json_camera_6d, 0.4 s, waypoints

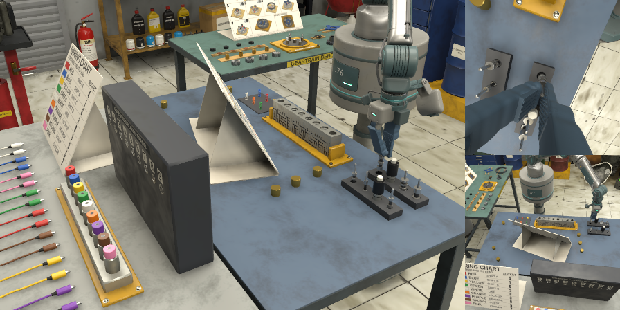R 401 -8 1284, 2 86 51, 88 -26 41, 4. Base. Camera 726, -2 -87 -50
{"arm": {"position": [0.401, -0.008, 1.284], "rotation": [-0.482, -0.433, 0.761, 0.876, -0.262, 0.406], "gripper": 0.004}, "base": [0.000, 0.000, 0.000]}

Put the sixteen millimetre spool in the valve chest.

{"arm": {"position": [0.309, -0.113, 1.343], "rotation": [-0.484, -0.434, 0.760, 0.875, -0.268, 0.403], "gripper": 0.000}, "base": [0.000, 0.000, 0.000]}
